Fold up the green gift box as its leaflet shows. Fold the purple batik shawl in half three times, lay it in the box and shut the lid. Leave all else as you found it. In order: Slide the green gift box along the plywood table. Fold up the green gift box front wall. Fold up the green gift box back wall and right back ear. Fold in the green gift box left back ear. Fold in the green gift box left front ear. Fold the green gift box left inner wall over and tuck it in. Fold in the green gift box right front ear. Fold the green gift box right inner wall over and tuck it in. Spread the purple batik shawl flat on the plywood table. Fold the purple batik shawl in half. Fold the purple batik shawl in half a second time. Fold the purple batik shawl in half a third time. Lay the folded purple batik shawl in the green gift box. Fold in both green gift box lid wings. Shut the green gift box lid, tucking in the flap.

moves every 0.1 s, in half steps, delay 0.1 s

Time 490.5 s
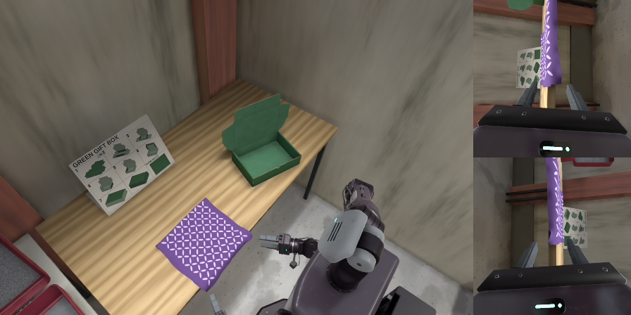C551 R531829394404514523486401503060e626763414 L480829334460514591506599487059e473763241

R500502498
hold
hold
hold
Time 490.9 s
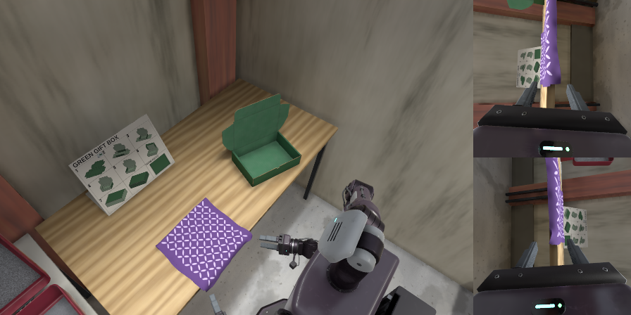C551 R530829394404514524486401503060e626764414 L480829334460514590506599487059e474763241

L500502500
L500504500
hold
L502502500
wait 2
R500502500501502506500 L502504502506500503500
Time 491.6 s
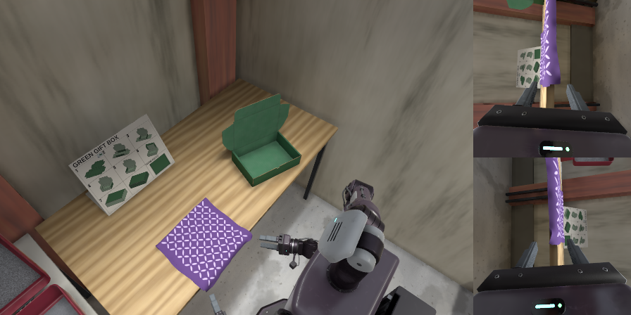C551 R531829394404514524486401503060e626763414 L480830334460514590506599487059e474763241

R498502498503504510500e500522484 L503506504511498507500e521530507
R494502499504504514500 L501508508513496508500e531538504
R494502501504504516500e496530474 L499508510517494508500e537542507
R490500501506504517500 L496508515519494509500e542546512
